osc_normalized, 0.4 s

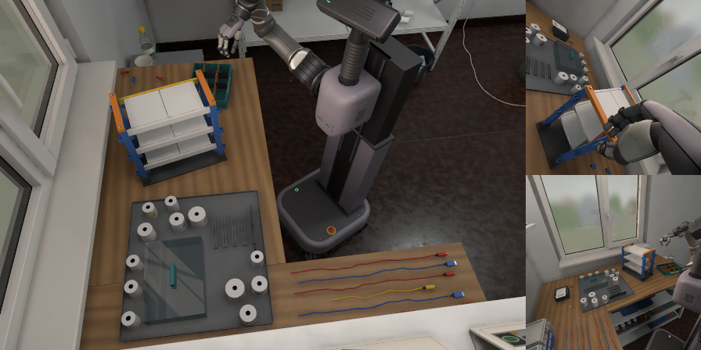R 323 -299 401, 14 0 -99, 98 15 14, 15, tips 12 25 105, 20 53 105, 5 53 105, -8 34 55. Base. Camera 798 603 1207, -30 -45 -84, -83 56 0

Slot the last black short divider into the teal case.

[0.171, 0.571, 0.022, 0.005, -0.002, -0.199, 0.63, 0.000, 0.000, 0.000, 0.000, 0.000, 0.000, 0.000, 0.000, 0.000, 0.000, 0.000, 0.000, 0.000, 0.000, 0.000]
